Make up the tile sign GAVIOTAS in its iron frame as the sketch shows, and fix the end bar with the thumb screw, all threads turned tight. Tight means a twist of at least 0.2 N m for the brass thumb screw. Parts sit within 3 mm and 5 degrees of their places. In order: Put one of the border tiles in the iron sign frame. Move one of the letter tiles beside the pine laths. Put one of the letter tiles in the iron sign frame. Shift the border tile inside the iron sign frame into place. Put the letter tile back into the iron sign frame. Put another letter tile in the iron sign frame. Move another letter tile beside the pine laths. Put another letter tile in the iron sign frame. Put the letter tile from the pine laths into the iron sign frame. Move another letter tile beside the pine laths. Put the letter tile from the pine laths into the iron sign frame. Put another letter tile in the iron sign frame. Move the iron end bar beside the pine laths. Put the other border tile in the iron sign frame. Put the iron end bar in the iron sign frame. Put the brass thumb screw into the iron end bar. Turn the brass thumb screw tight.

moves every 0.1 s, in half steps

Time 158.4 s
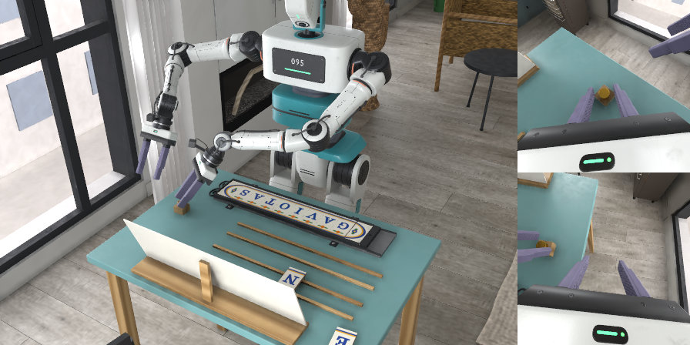C532 R388776694470583453416499554070e414703799 L419784664438577483474500597046e535724665

L500508500
L500504500
hold
hold
L500500500500500500470
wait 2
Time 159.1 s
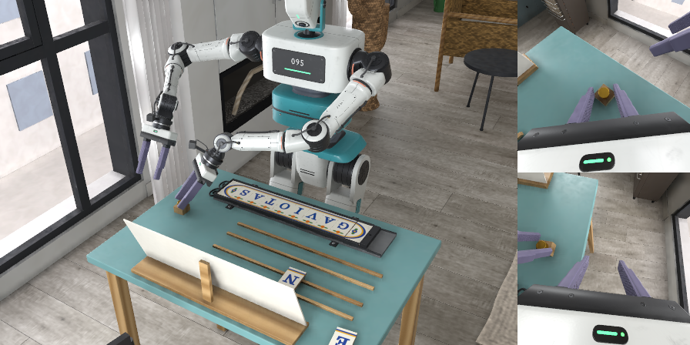C532 R388776694470583453416499554070e414703799 L419785664438577483474500597043e535725665

hold
hold
hold
L500492500
L500478500
L506462498
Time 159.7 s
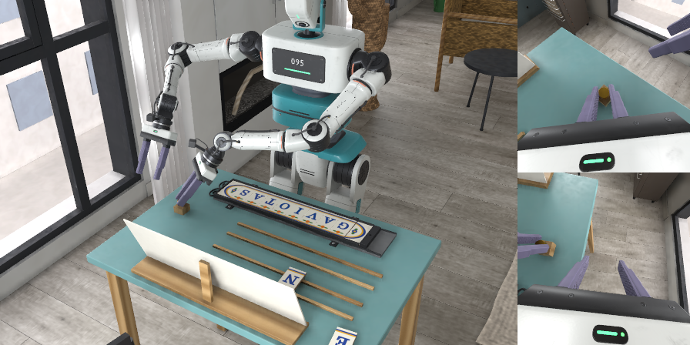C532 R388776694470583453416499554070e414703799 L419783664438577483474500597025e535724665

L515448494502498499500
L540454487500494500500e531488458
L574478476500490500500e561504445
L597496468500488500500e580518446
L605502467502486499500e587520453
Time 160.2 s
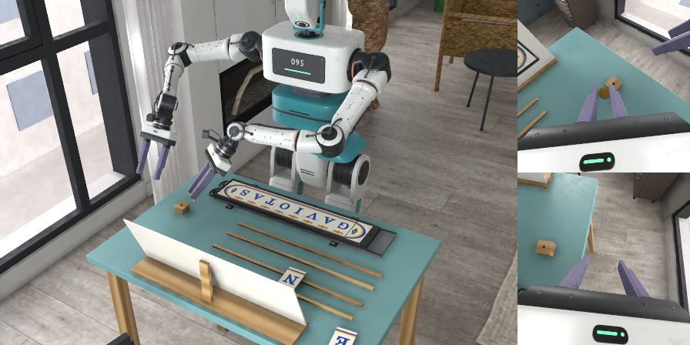C532 R388776694470583453416499554070e414703799 L434774659439576479468500595025e548724653

L606502469502486499500e585516460
L605502467499486498500e585512466
L605502467499486498500e586510474
L605502467500484500500e588506478
L605504467500484500500
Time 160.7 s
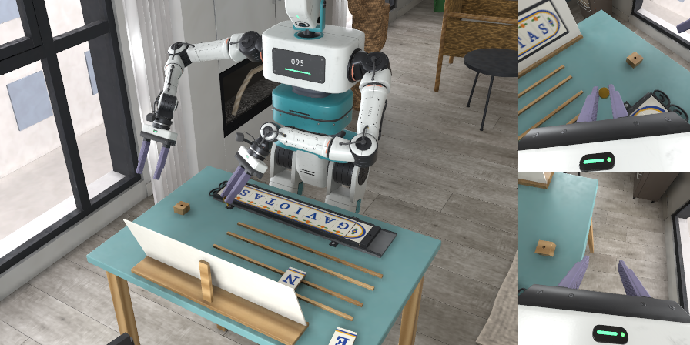C532 R388776694470583453416499554070e414703799 L463774650442576471455500589025e573727644

L605504467501486497500
L605502467501486497500
L604502465500484500500
L605502467500484500500e596482500
L605500467499486498500
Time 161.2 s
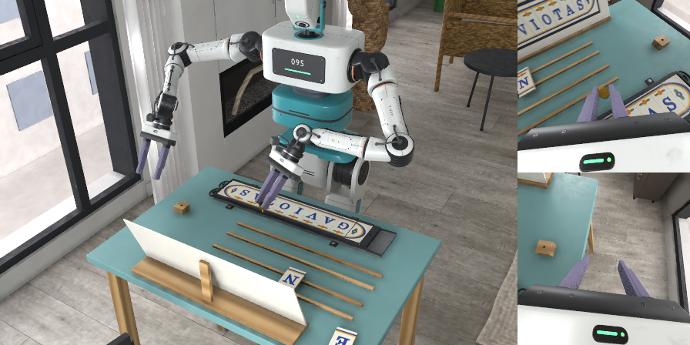C532 R388776694470583453416499554070e414703799 L492774641447577463443500582025e600726642

L605500467499486498500
L603502468500486500500
L603502468500486500500
L605500467500484500500
L605500467500484500500
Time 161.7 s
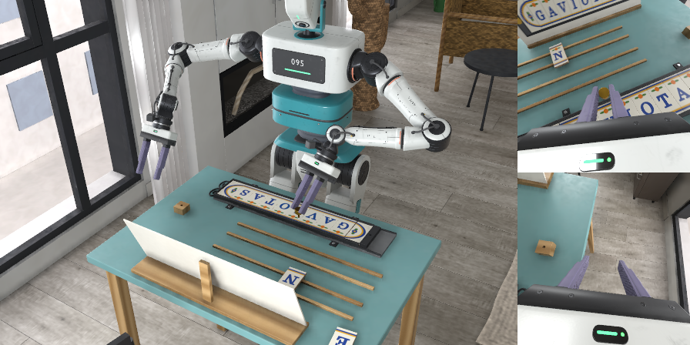C532 R388776694470583453416499554070e414703799 L522774632453577456432500573025e627716648

L603500468500486500500
L603500468499486498500
L605500467499486498500
L605500467500486500500
L605500467500484500500
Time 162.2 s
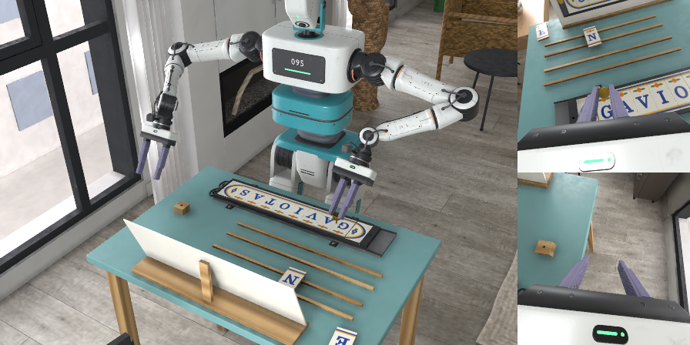C532 R388776694470583453416499554070e414703799 L551774623459576450423500564025e648696661

L598502470502486499500
L584506473501488497500
L569512478499490498500
L552518485500492500500
L531520491500496500500
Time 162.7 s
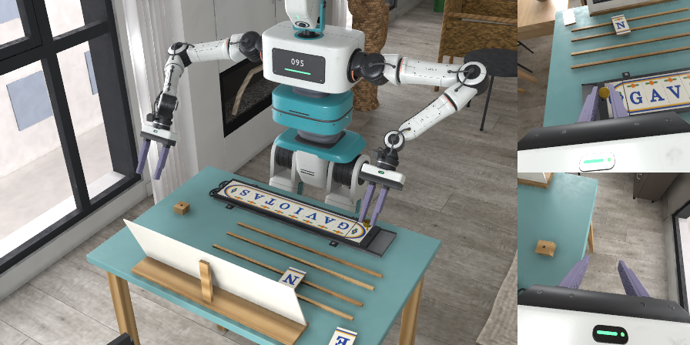C532 R388776694470583453416499554070e414703799 L572777616465577447417500555025e654682670

L514516497
L502510499
hold
hold
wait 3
L503502501
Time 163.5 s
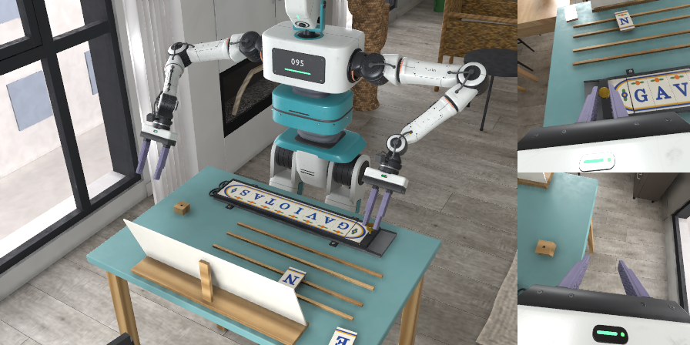C532 R388776694470583453416499554070e414703799 L574779615465577446416500555025e654682670

L504504505
L504506505
L501506502
L500506500
L500508500
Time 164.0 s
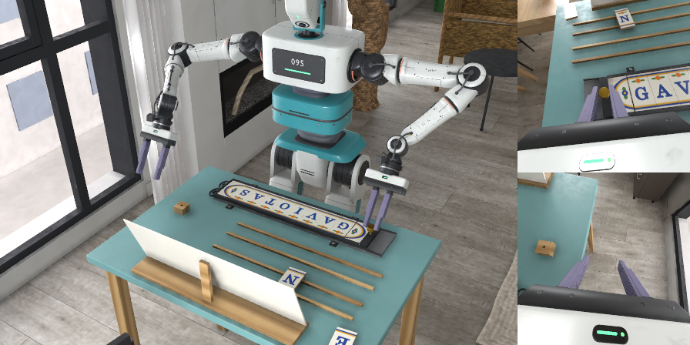C532 R388776694470583453416499554070e414703799 L574781616465577446416500555025e654683669

L500508500
L500510500
L501510502
L501508502
L500508500
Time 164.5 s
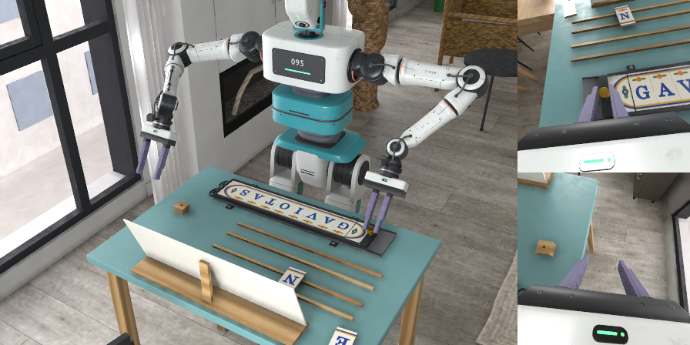C532 R388776694470583453416499554070e414703799 L574784616465577446416500555025e654684669

L500510500
L500508500
L503508501
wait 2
L500500500
hold
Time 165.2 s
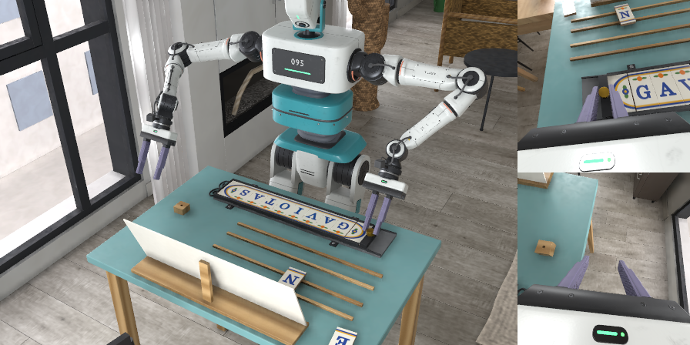C532 R388776694470583453416499554070e414703799 L574785616465577446416500555025e653685668

hold
hold
L500500500500500500513
hold
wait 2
L500500500500500500504
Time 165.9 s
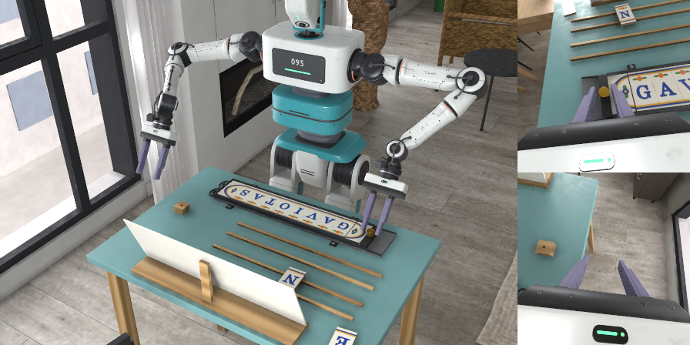C532 R388776694470583453416499554070e414703799 L574785616465577446416500555042e653685668

L500492500
L502482499500496500500
L501476497506480498500
L503476497511462496500
L504482499517446494500
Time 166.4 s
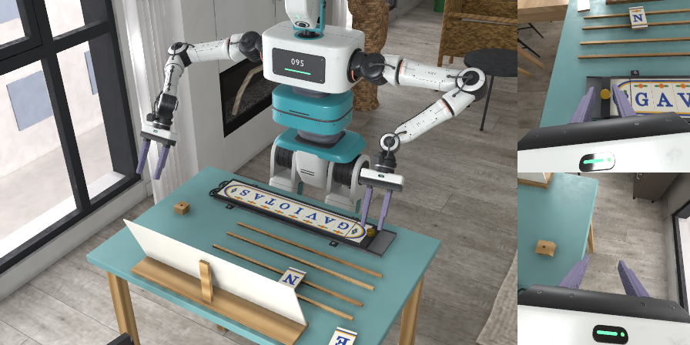C532 R388776694470583453416499554070e414703799 L575780615478581445407499536042e653686667

L504488499521436492500
L503492501522432496500
L503496501523430498500
L504498500522428502500
L503498501521428505500
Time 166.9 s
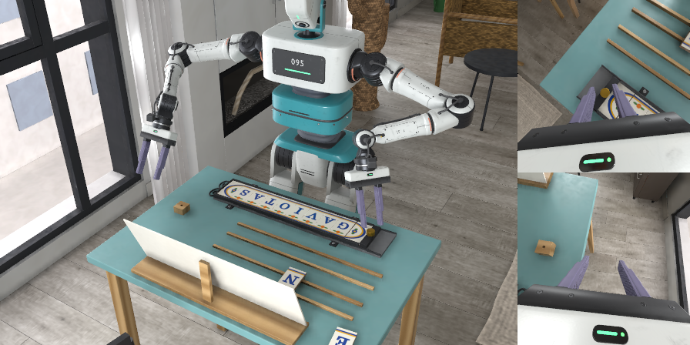C532 R388776694470583453416499554070e414703799 L576778616509591459403500477042e642702655

L501500504520430507500
L500500504519430510500
L500500504518430513500e479506484
L498502505516432515500
L495502504513432518500
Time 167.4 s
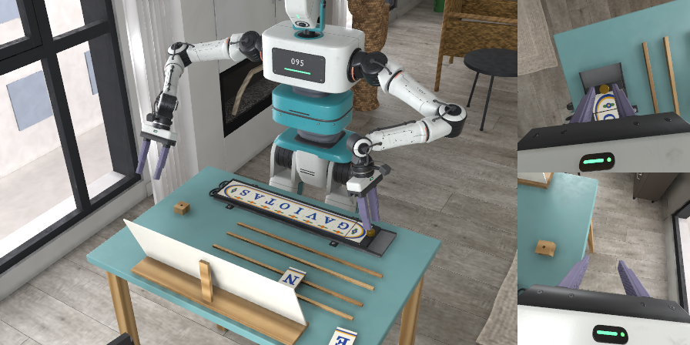C532 R388776694470583453416499554070e414703799 L575778617518598487438500421042e635707650

L496504501510430520500
L499502498507436519500
L499502498504446518500
L500502500501456515500
L499500498500466511500
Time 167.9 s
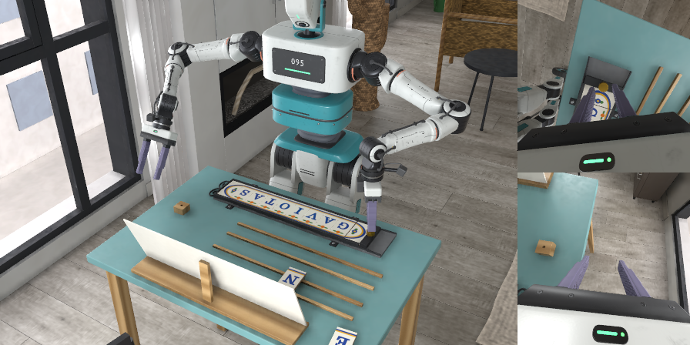C532 R388776694470583453416499554070e414703799 L575779617503600500493500400042e638705653

L500500500501478508500
L502500499500488504500
hold
hold
L500500500500500500500
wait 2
L500514500500500500496
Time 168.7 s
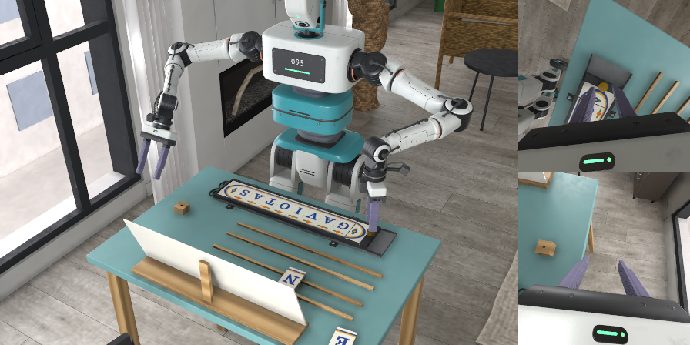C532 R388776694470583453416499554070e414703799 L575779617500600500502500400042e640704654

L500528500
L499532503
L498528501
L500520500
L500512500
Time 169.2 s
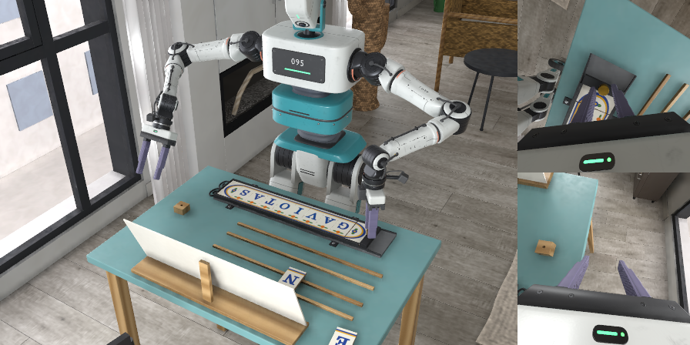C532 R388776694470583453416499554070e414703799 L575786617500600500502500400038e639706654

hold
L500502500
L500500500500500500462
hold
hold
hold
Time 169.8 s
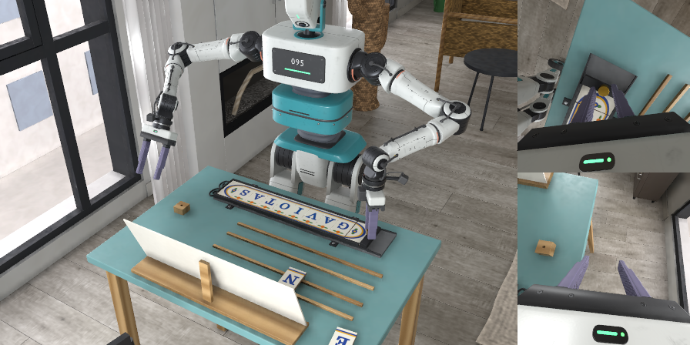C532 R388776694470583453416499554070e414703799 L575787617500600500502500400027e639706654

hold
hold
L500500500500508500500
L500500500500546500500
L500500500500588500500
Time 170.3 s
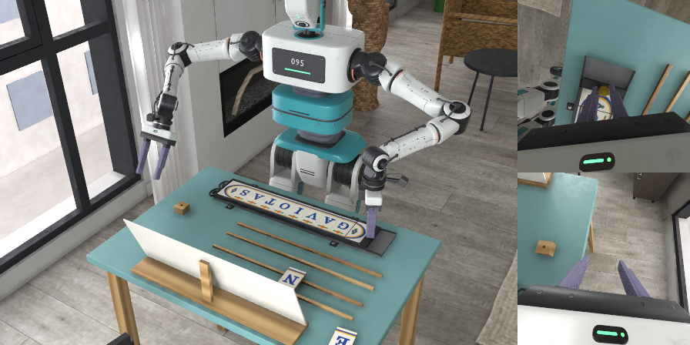C532 R388776694470583453416499554070e414703799 L575787617500600500477500403025e639706654

L500500500500606500500
L500500500500608500500
L499500498500608500500
L499500498502608499500
L499500498500608500500e498490494
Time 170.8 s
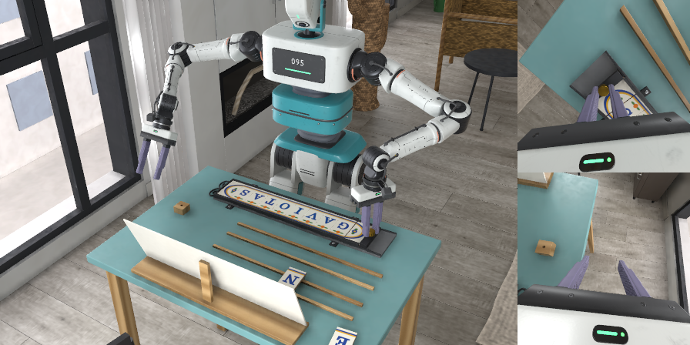C532 R388776694470583453416499554070e414703799 L575787618500600500405500470025e639706654

L499500498500610500500
L499500498500610500500
L499500498500608500500
L499500498500608500500
L499500498500610500500
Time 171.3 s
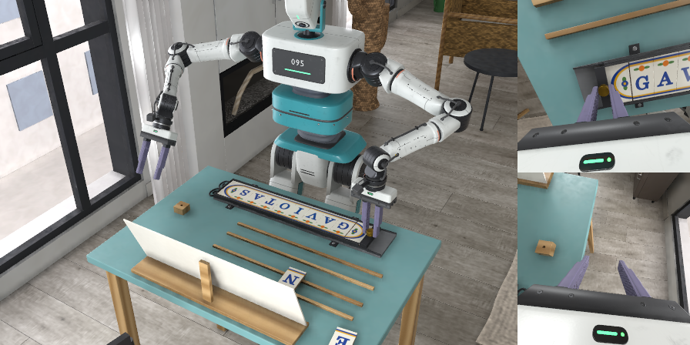C532 R388776694470583453416499554070e414703799 L575787618500600500426500567025e639704653

L497500499500610500500
L497500499500608500500
L497500499500608500500
L497500499500610500500
L497500499500610500500
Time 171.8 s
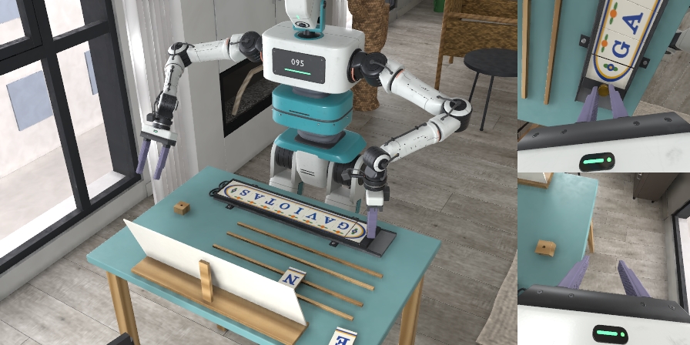C532 R388776694470583453416499554070e414703799 L575787617500600500521500598025e639704653

L497498499500608500500
L498498501500608500500
L498498501500608500500
L498498501502610499500e499492496
L498498501500610500500
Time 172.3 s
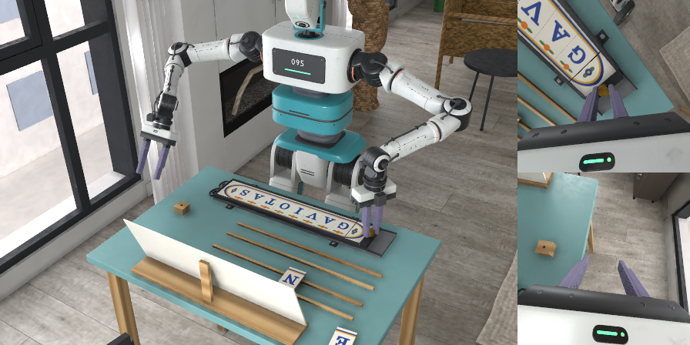C532 R388776694470583453416499554070e414703799 L575787617500600500595500531025e639703653

L498498501500608500500
L498498501500608500500
L498498501500610500500
L498498501500602500510
L500498500500566500500
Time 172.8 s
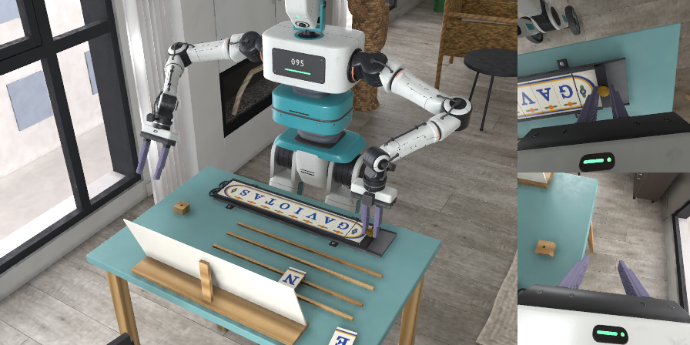C532 R388776694470583453416499554070e414703799 L575787617500600500579500439025e639702653

L500498500500520500500
L500498500500462500500
L500498500500414500500
L501500502502394499500
L501502502500392500500
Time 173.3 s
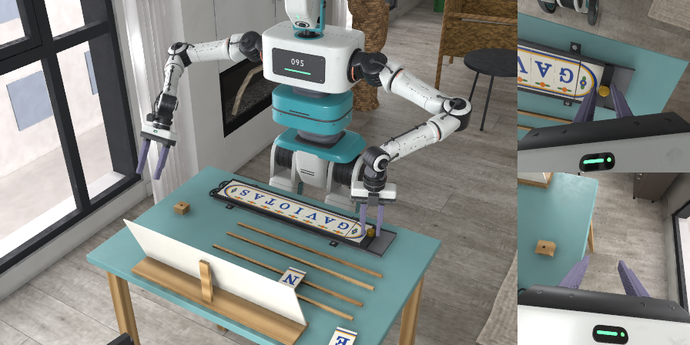C532 R388776694470583453416499554070e414703799 L575787617500600500600500493035e639703653

L500502500499392498500
L502500499499390498500e499498498
L500500500500390500500
L500500500500392500500
L500500500500392500500
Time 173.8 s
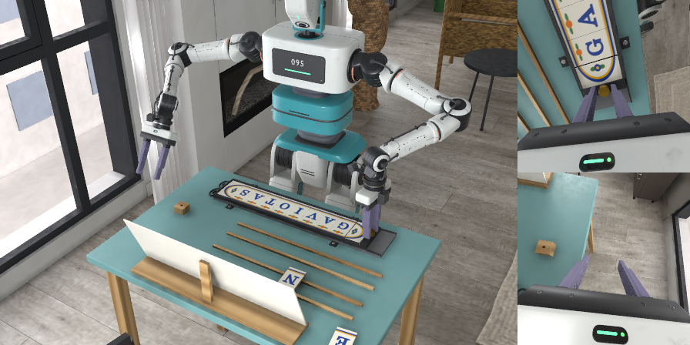C532 R388776694470583453416499554070e414703799 L575787617500600500565500576035e639703653

L500500500500390500500
L500500500500390500500
L500500500500392500500
L500500500500392500500
L500500500500392500500
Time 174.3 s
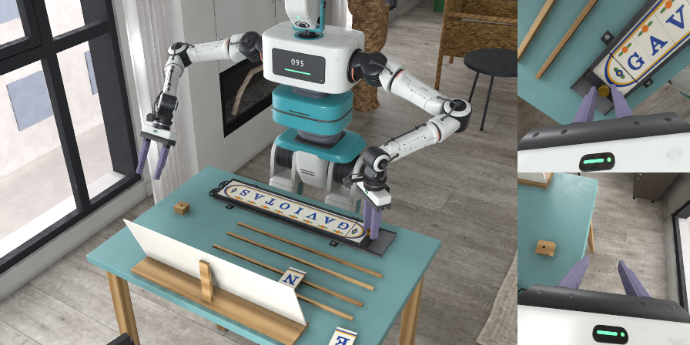C532 R388776694470583453416499554070e414703799 L575787617500600500466500594035e639704653

L500500500500392500500
L500500500500392500500e497496497
L501500502500392500500
L500500500500390500500
L500500500500390500500
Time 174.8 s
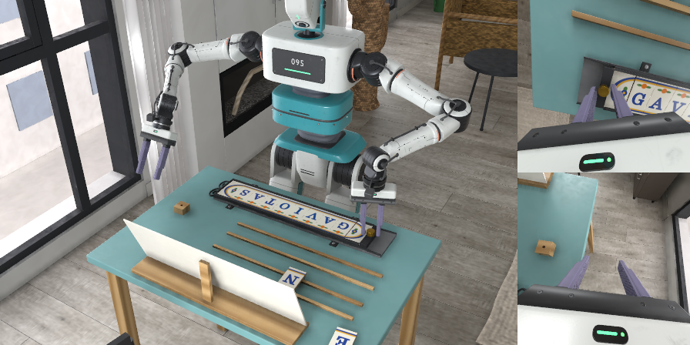C532 R388776694470583453416499554070e414703799 L575787617500600500400500508035e639704653

L500500500500392500500
L501500502500392500500
L500500500500392500500
L498500501500392500500
L500500500500390500500
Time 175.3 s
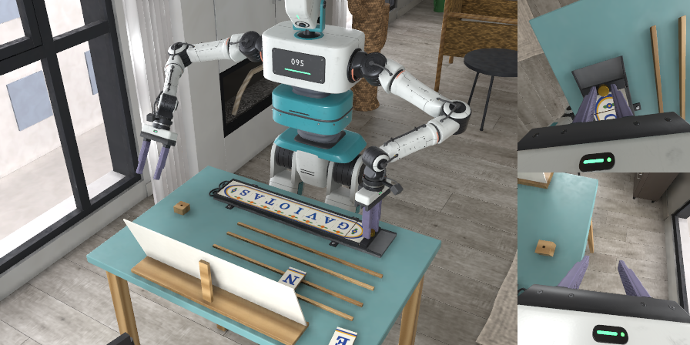C532 R388776694470583453416499554070e414703799 L575787617500600500443500418035e639706654

L500500500500390500500
L500500500500398500466
L499500498498434501500
L500500500498472501500
L502500499
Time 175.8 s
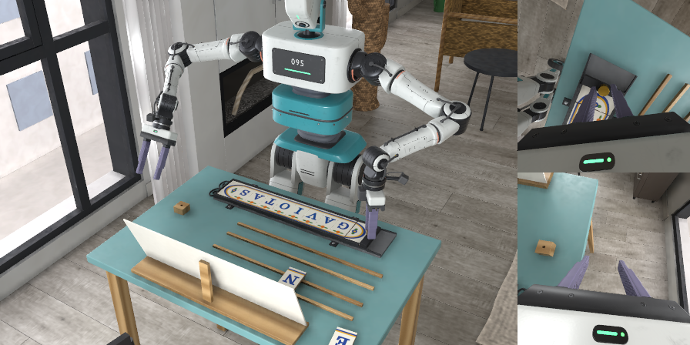C532 R388776694470583453416499554070e414703799 L575787617500600500502500400027e639707654

hold
hold
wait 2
L500500500500546500500e499492496
L500500500500592500500
L500500500500608500500
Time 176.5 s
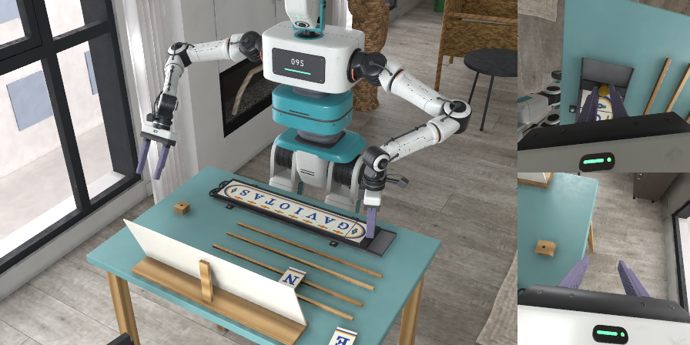C532 R388776694470583453416499554070e414703799 L575787617500600500468500405024e639705654

L500500500500608500500
L499500498500608500500
L499500498500610500500
L499500498500610500500
R500500500 L499500498500608500500
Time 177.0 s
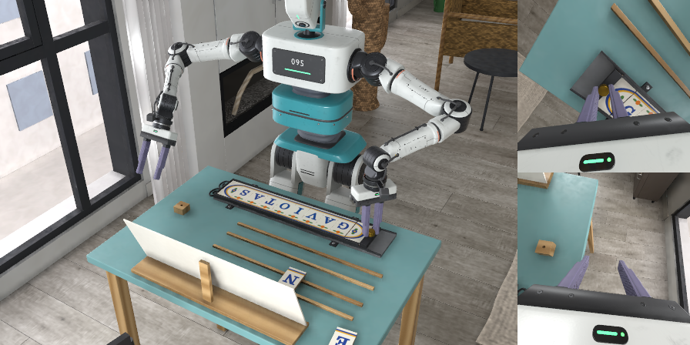C532 R388776694470583453416499554070e414703799 L575787618500600500402500480024e639705654

L499500498500608500500
L499500498500608500500
L499500498500610500500
L499500498500610500500e499492496
L497500499500608500500
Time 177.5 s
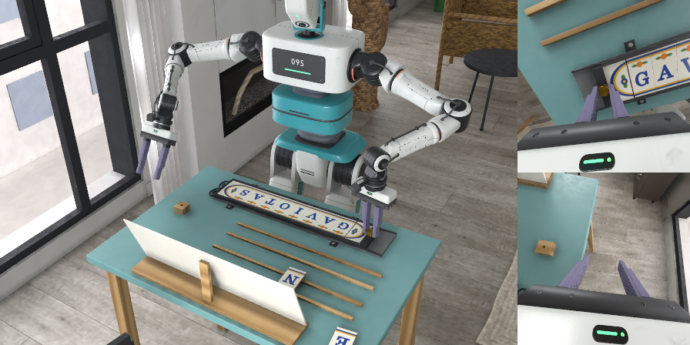C532 R388776694470583453416499554070e414703799 L575787617500600500434500575024e639704653

L497500499500608500500
L497500499500610500500
L497500499500610500500
L497498499500608500500
L497498499500608500500
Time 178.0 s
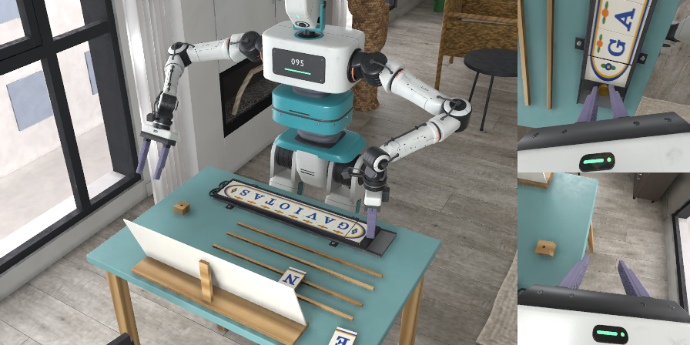C532 R388776694470583453416499554070e414703799 L575787617500600500531500595024e639704653

L497498499500610500500
L498498501500610500500
L498498501501608502500
L498498501501608502500
L498498501500610500500
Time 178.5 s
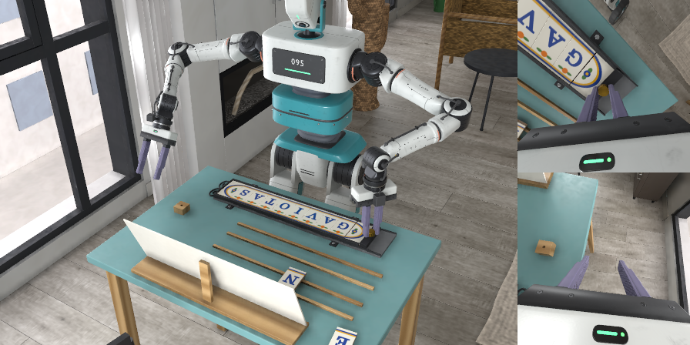C532 R388776694470583453416499554070e414703799 L575787617500600500598500521024e639703653

L498498501500610500500e499492496
L498498501500608500500
L498498501500602500510
L500498500500566500500
L500498500500520500500
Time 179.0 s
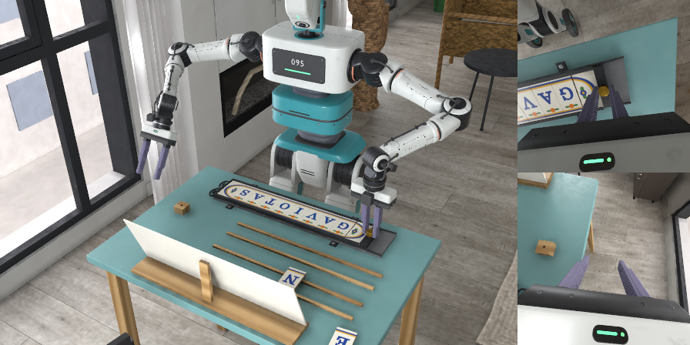C532 R388776694470583453416499554070e414703799 L575787617500600500579500438024e639702653

L500498500500462500500
L501500502500414500500
L501502502502394499500
L500500500502392499500
L502500499500392500500
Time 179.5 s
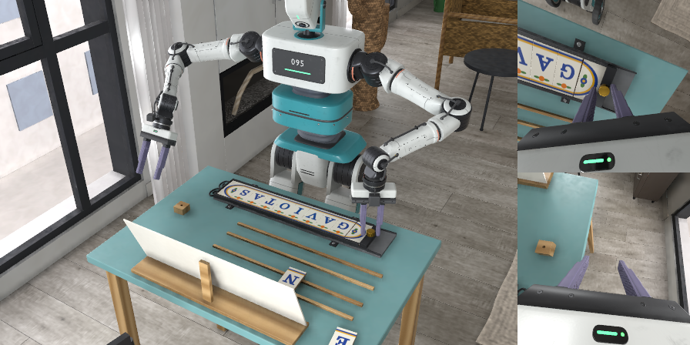C532 R388776694470583453416499554070e414703799 L575786617500600501600500503034e639703653

L502502499500390500500
L500500500500390500500
L500500500499392498500
L500500500499392498500e499496498
L500500500500392500500
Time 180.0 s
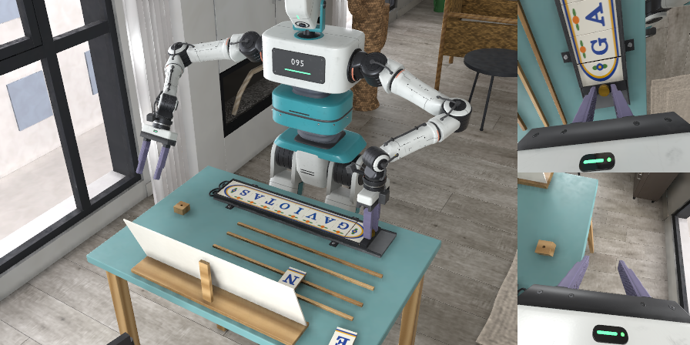C532 R388776694470583453416499554070e414703799 L575787617500600500547500588034e639703653

L500500500500390500500
L501500502500390500500
L500500500500392500500
L500500500500392500500
L500500500500392500500
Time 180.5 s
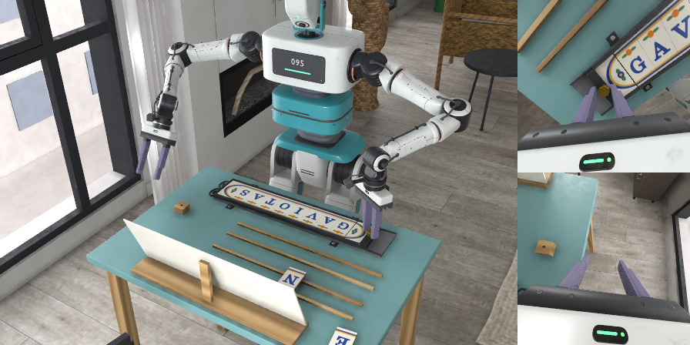C532 R388776694470583453416499554070e414703799 L575787617500600500448500585034e639704653

L500500500500392500500
L498500501500390500500
L500500500500390500500
L500500500500392500500
L500500500500392500500e499498498
